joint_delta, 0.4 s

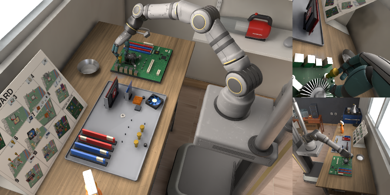R joints 34 51 15 64 29 56 -85, 598 -134 69, 0 0 -100, 70 71 1, 25, tips 13 22 104, 17 64 106, 4 56 105. Torso joints 490. Base. Camera 206 798 926, 18 -63 -76, -95 -31 3

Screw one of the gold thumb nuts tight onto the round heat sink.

R502498499504499501498483t500500500i500480495m500499500 B500500500
